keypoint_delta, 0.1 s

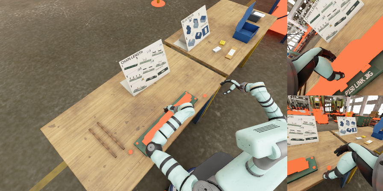R 540 866 686, -65 76 4, 5 0 100, 67, tips 12 -1 104, 18 79 105, 3 79 105. L 183 973 550, -1 100 0, 72 0 -69, 42, tips 12 -12 104, 18 -67 105, 4 -67 105. Base. Camera 1916, 0 81 59, 100 0 0

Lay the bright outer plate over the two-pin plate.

R500500500500500495500500504t500500500i500500500m500500500 L500501501487499506510499488t504462487i500526493m500515496 B500500500
